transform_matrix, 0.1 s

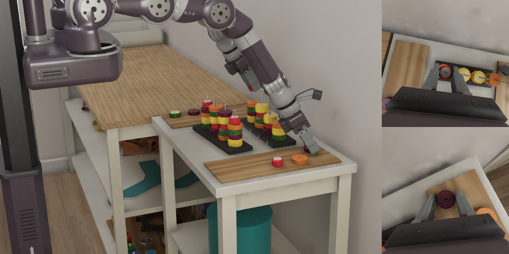R 662 -203 25, 49 -12 -87, -25 -97 0, 50. L 610 93 139, 50 1 -86, 1 -100 0, 31. Base. Camera -131 -1592 638, 28 90 -33, 95 -31 -4
right matrix: 0.839 -0.246 0.486 0.662 -0.214 -0.969 -0.121 -0.203 0.500 -0.002 -0.866 0.025; gripper: 0.050
left matrix: 0.863 0.014 0.505 0.610 0.013 -1.000 0.005 0.093 0.505 0.002 -0.863 0.139; gripper: 0.031
base: 0.000 0.000 0.000

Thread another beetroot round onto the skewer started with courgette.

right matrix: 0.835 -0.246 0.492 0.662 -0.215 -0.969 -0.121 -0.203 0.506 -0.005 -0.862 0.025; gripper: 0.047
left matrix: 0.862 0.014 0.506 0.611 0.014 -1.000 0.005 0.092 0.506 0.003 -0.863 0.124; gripper: 0.029
